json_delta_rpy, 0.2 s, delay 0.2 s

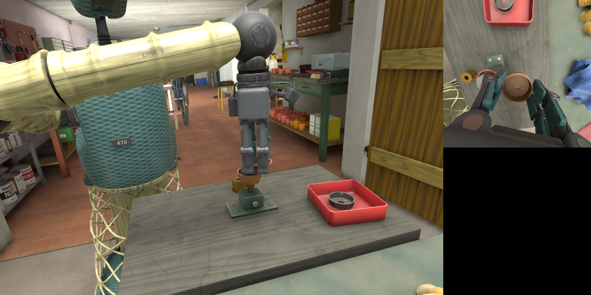R 651 294 159, 1 0 -100, 87 -49 1, 52. Camera 1110 90 362, -91 26 -33, 30 95 -8

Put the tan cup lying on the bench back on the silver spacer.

{"arm": {"position": {"x": -22.5, "y": 3.6, "z": -7.8}, "grip": 0.42}}
